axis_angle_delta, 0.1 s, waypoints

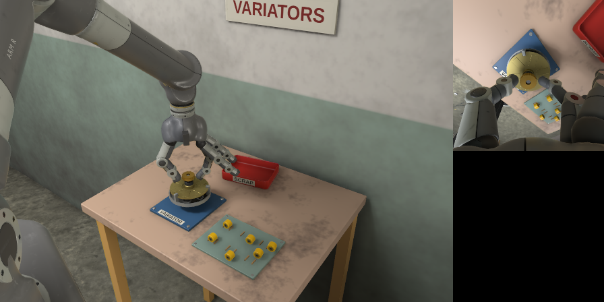R 542 392 103, 0 0 -100, 89 -46 0, 39, tips 0 -32 175, 30 125 157, 0 30 178, -30 122 160. Camera 127 -366 665, 50 70 -50, 80 -59 -3

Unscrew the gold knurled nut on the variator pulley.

position: 0.0 0.0 0.0; rotation: -0.01 0.00 -1.00 38.4; gripper: 4.0; thumb: 0.0 0.2 0.0; index: 0.0 0.0 0.0; middle: 0.0 0.0 0.0; ring: 0.0 0.3 -0.2
